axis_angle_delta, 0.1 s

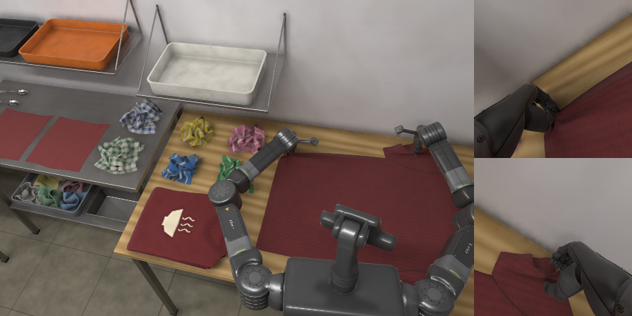R 751 -314 50, 3 -1 -100, 97 -23 3, 37, tips 14 21 124, 22 73 125, 4 72 126, -13 73 122, -28 75 110. L 726 161 16, 0 0 -100, -100 -1 0, 0, tips 12 -49 120, 21 -55 126, 4 -58 126, -12 -49 122, -28 -51 109. Base. Camera -319 108 1293, 61 16 -78, 14 -99 -10

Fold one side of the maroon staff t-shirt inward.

right position: -0.1 -0.1 0.0; rotation: -0.52 -0.78 -0.33 0.6; gripper: 5.7; thumb: 0.1 -1.2 0.1; index: -0.1 1.2 0.0; middle: 0.0 1.2 0.0; ring: 0.0 1.2 0.0; little: 0.1 1.0 0.0
left position: 0.0 0.0 -0.2; rotation: -0.23 0.97 -0.10 0.2; thumb: 0.8 -2.3 -1.3; index: -0.2 2.0 -0.9; middle: 0.1 1.2 -0.5; ring: 0.0 0.0 0.0
base: 0.0 0.0 0.0
